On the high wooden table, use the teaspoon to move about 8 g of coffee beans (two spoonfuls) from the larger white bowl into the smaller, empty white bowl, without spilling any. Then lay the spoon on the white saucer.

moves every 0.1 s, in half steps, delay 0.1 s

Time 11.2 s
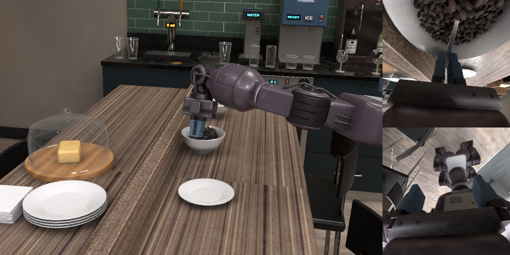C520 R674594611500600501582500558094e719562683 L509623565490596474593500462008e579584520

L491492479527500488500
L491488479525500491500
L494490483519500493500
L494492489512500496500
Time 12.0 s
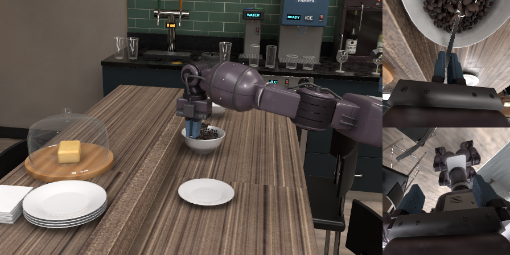C520 R674594611500600501582500558094e719562683 L507620560498600495593500462008e580583516

hold
L500500500
hold
L500500502
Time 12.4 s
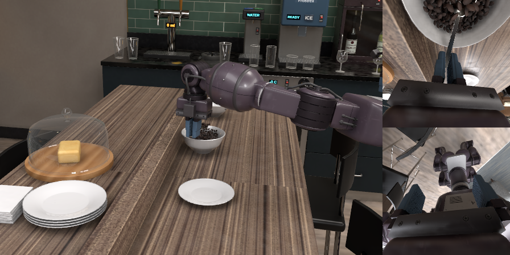C520 R674594611500600501582500558094e719562683 L507620560498600494593500462008e580583516

L503498508
L506498515500496500500
L509498525498494500500
L511498537498492500500e498496516
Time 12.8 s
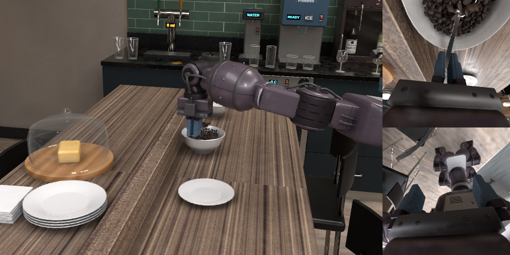C520 R674594611500600501582500558094e719562683 L508620563498600494593500465008e580584517

L514496547500490500500
L520496558500488500500
L523498566498484500500
L524498576498482500500
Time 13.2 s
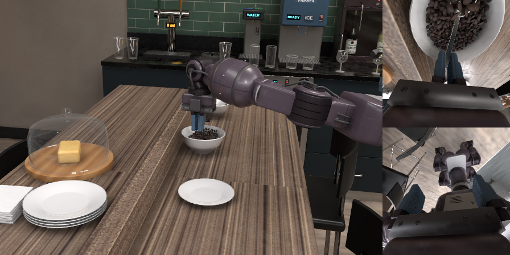C520 R674594611500600501582500558094e719562683 L512619575498600493596500473008e579584523

L525496585500482500500
L528496591500480500500
L530498591500480500500
L530500591500480500500
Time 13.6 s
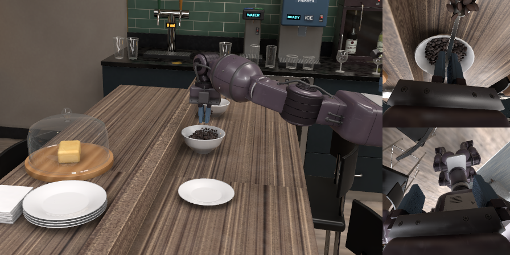C520 R674594611500600501582500558094e719562683 L518618594499600492599500488008e577586534

L528498591500480500500
L528498591500480502500e501500568
L530498593502480502500
L530498591502480500500
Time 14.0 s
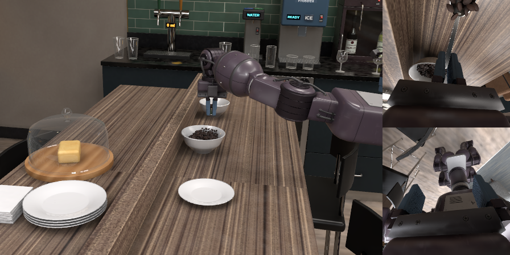C520 R674594611500600501582500558094e719562683 L524618613500600492600500503008e577587549

L528500591500482500500
L526500589500482500500
L525498583500482500500
L522496574500484502500
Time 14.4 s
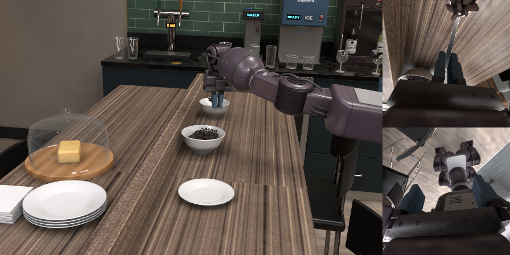C520 R674594611500600501582500558094e719562683 L530618632502600492599499516008e580588566

L519498564500488502500
L515502552498490502500
L509504541497492508500
L504504532492496517500
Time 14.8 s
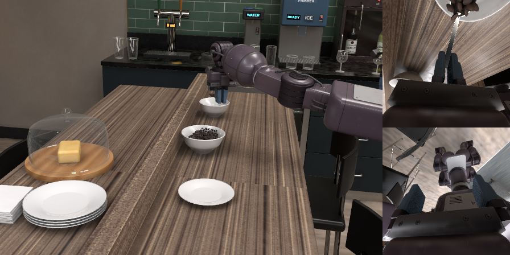C520 R674594611500600501582500558094e719562683 L533618644500600491597503524008e584587579

L499506520487498524500
L497508510486500528500
L494510501484504530500e495494493
L494506497482504531500
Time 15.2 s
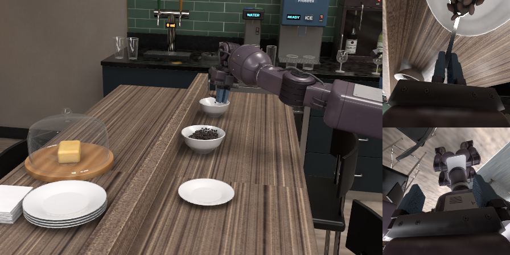C520 R674594611500600501582500558094e719562683 L533620646480596481594524523008e585587581

L496500499482504529500
L500498500482506529500
L500500500482508529500
L498500500482508529500
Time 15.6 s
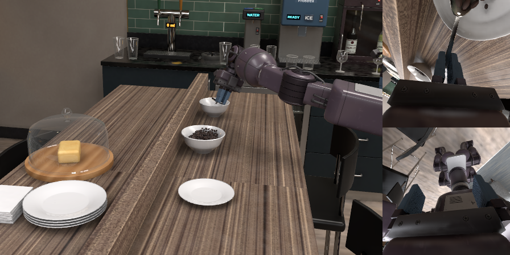C520 R674594611500600501582500558094e719562683 L532620646459586469587547514008e585586580

L498498500482508529500
L498498500482508529500
L498498500484508528500
L500498500484510528500
